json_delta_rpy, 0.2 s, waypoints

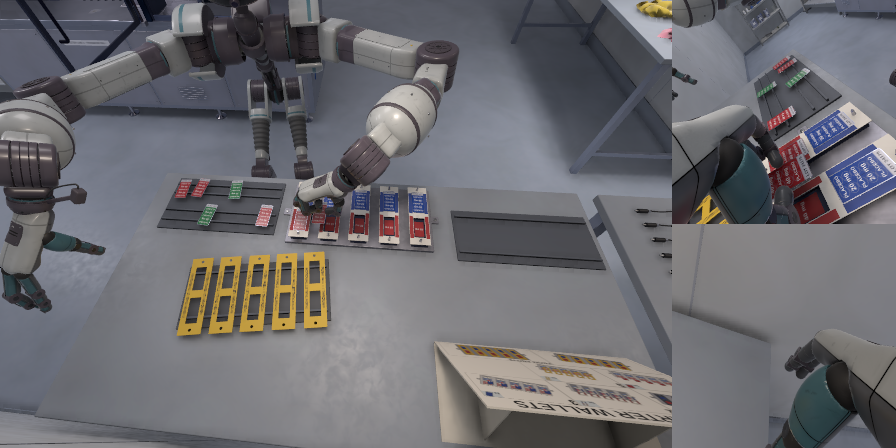R 948 -356 160, 0 0 -100, 86 -51 0, 119, tips 21 -14 152, 30 130 154, 6 130 155. L 766 189 66, 3 -1 -100, 17 99 0, 15, tips 24 -34 133, 26 -82 135, 9 -56 81. Base. Camera 1284 214 761, -57 2 -82, 8 100 -3

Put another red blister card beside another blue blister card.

{"right": {"position": {"x": 1.0, "y": 0.5, "z": 0.1}, "rotation": {"roll": -0.1, "pitch": 0.0, "yaw": 0.5}, "thumb": {"thumb_x": 0.0, "thumb_y": 0.1, "thumb_z": 0.0}, "index": {"index_x": 0.0, "index_y": -0.1, "index_z": 0.0}, "middle": {"middle_x": 0.0, "middle_y": -0.1, "middle_z": 0.0}}, "left": {"position": {"x": 6.0, "y": 25.6, "z": -26.0}, "rotation": {"roll": 0.4, "pitch": 0.3, "yaw": 0.6}, "grip": 0.09, "thumb": {"thumb_x": -0.1, "thumb_y": -1.7, "thumb_z": -0.9}, "index": {"index_x": 0.2, "index_y": 3.3, "index_z": -1.2}, "middle": {"middle_x": 0.0, "middle_y": 0.5, "middle_z": 0.6}}, "base": {"forward": 0.1, "left": -0.4, "turn_left": 0.0}}
